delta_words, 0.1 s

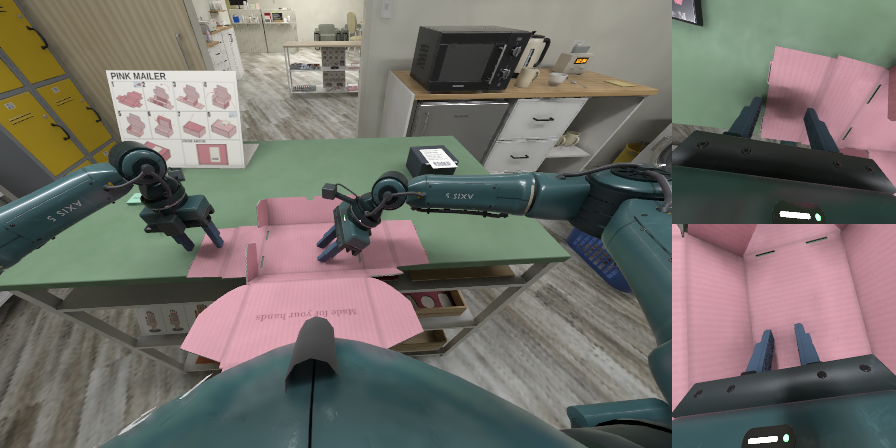R -30 410 321, -62 78 -6, -10 -1 100, 30. L -306 399 332, 9 100 1, 99 -9 6, 60. Base. Head -4 45. Camera 1289, 0 71 70, 100 0 0

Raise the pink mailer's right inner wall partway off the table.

R down 13 away 1 tipright 1 L left 9 down 19 near 1 ccw 1 B500500500
